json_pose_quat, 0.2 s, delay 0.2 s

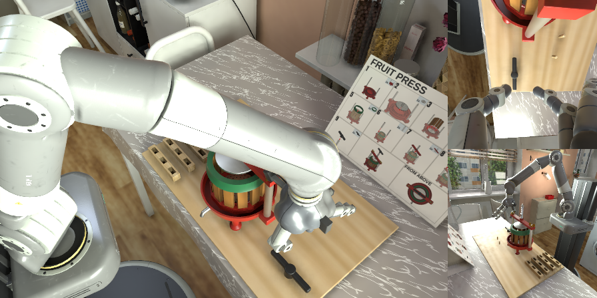R 535 -198 181, 7 2 -100, 98 19 7, 43, tips 0 -34 176, 30 122 160, 0 32 178, -30 125 157. Camera 265 -472 899, 24 60 -76, 90 -42 -5
{"arm": {"position": [0.535, -0.198, 0.181], "rotation": [0.021, 0.637, 0.770, 0.029], "gripper": 0.043, "thumb": [0.000, -0.034, 0.176], "index": [0.030, 0.122, 0.160], "middle": [0.000, 0.032, 0.178], "ring": [-0.030, 0.125, 0.157]}}

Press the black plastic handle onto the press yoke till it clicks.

{"arm": {"position": [0.519, -0.213, 0.089], "rotation": [0.025, 0.630, 0.776, 0.027], "index": [0.030, 0.126, 0.156]}}
